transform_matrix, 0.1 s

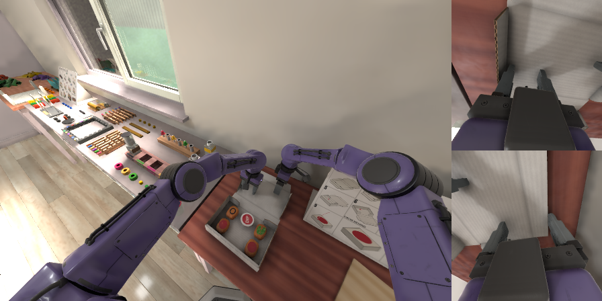R 600 -211 27, -5 2 -100, 88 -48 -5, 86. L 572 -57 15, 0 0 -100, -49 -87 0, 50. Base. Camera 129 10 667, 73 9 -67, 12 -99 0
right matrix: 0.480 0.876 -0.049 0.600 0.877 -0.480 0.018 -0.211 -0.008 -0.051 -0.999 0.027; gripper: 0.086
left matrix: 0.873 -0.487 0.003 0.572 -0.487 -0.873 0.002 -0.057 0.002 -0.003 -1.000 0.015; gripper: 0.050
base: 0.000 0.000 0.000

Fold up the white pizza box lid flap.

right matrix: 0.470 0.879 -0.080 0.589 0.883 -0.469 0.038 -0.202 -0.004 -0.089 -0.996 0.039; gripper: 0.085
left matrix: 0.881 -0.474 0.003 0.571 -0.474 -0.881 -0.001 -0.059 0.003 0.000 -1.000 0.001
